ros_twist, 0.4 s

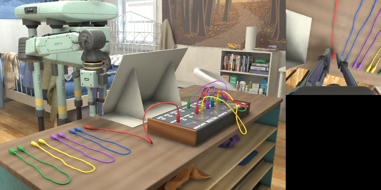R 592 -322 74, -1 0 -100, 29 -96 0, 17. Base. Camera 1338 -927 368, -64 73 -24, 76 65 0

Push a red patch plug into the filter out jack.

twist: {linear: {x: -0.038, y: -0.013, z: -0.085}, angular: {x: 0.00, y: 0.00, z: 0.00}}
gripper: {position: 0.017}
cmd_vel: {linear: {x: 0.000, y: 0.000}, angular: {z: 0.000}}
